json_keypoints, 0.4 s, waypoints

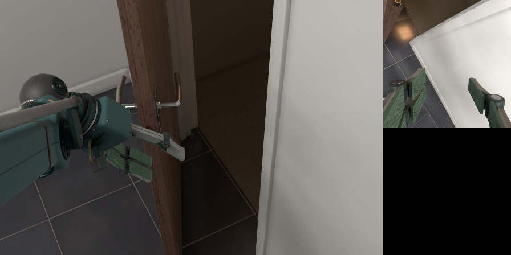R 621 59 1120, 32 -51 -80, 20 -78 59, 82. Camera -19 -280 2034, 61 25 -75, 32 -95 -5
{"arm": {"points": [581.9, 120.7, 1215.2, 610.2, 99.1, 1089.8, 630.9, 19.3, 1149.6]}}

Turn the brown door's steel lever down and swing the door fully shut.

{"arm": {"points": [616.6, 273.3, 1166.1, 660.2, 227.5, 1052.1, 684.2, 167.6, 1130.9]}}
